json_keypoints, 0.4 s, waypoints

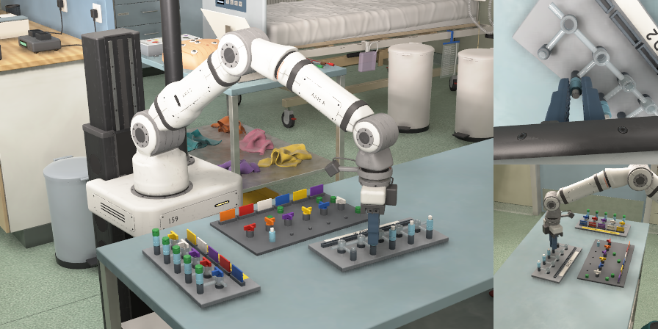R 728 86 913, 1 0 -100, -62 79 0, 13. Base. Camera 1713 -1031 1604, -74 59 -34, 63 77 -3
{"arm": {"points": [727.4, 86.0, 1033.3, 738.4, 73.3, 913.3, 718.0, 99.4, 913.3]}, "base": [0.0, 0.0, 0.000]}

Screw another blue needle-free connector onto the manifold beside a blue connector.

{"arm": {"points": [728.0, 85.9, 1032.8, 745.5, 69.1, 912.8, 711.8, 103.4, 912.7]}, "base": [0.2, 0.0, 0.000]}
